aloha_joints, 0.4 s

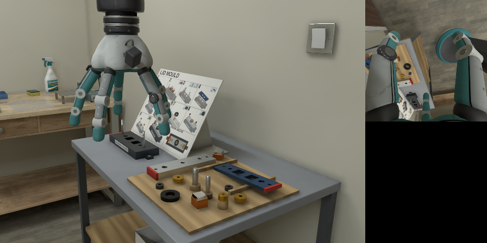R joints 66 24 111 0 45 -156, 260 -453 262, 0 0 -100, 0 100 0, 158, tips 0 -90 147, 85 -28 147, 53 73 147, -53 73 147, -85 -28 147. Torso joints 841. Base. Camera -153 -868 413, 79 55 -26, 57 -82 1
[1.156, 0.427, 1.934, 0.000, 0.781, -2.726, 1.00, 0.000, -0.090, 0.147, 0.085, -0.028, 0.147, 0.053, 0.073, 0.147, -0.053, 0.073, 0.147, -0.085, -0.028, 0.147, 0.841, 0.000, 0.000, 0.000]

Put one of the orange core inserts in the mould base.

[1.154, 0.429, 1.930, -0.001, 0.784, -2.724, 1.00, 0.000, -0.090, 0.147, 0.085, -0.028, 0.147, 0.053, 0.073, 0.147, -0.053, 0.073, 0.147, -0.085, -0.028, 0.147, 0.841, 0.009, -0.004, 0.007]
